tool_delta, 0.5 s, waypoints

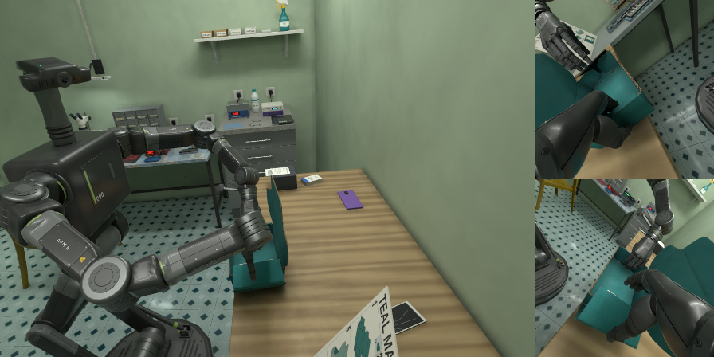R -94 591 683, -1 100 7, -12 -7 99, 93, tips 15 -7 124, 21 100 126, 4 101 125, -12 101 122, -28 100 105. L -123 676 911, 1 100 -1, -6 1 100, 3, tips 16 -41 121, 18 -59 124, 4 -59 124, -12 -59 120, -28 -58 109. Base. Camera 1548, -4 44 90, 100 8 0

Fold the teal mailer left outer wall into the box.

R496501540476501499495t500505501i500499500m500498500r500498500l500499501 L501501511499501500498t504469482i502520491m500508497r500502500l501501499 B500500500
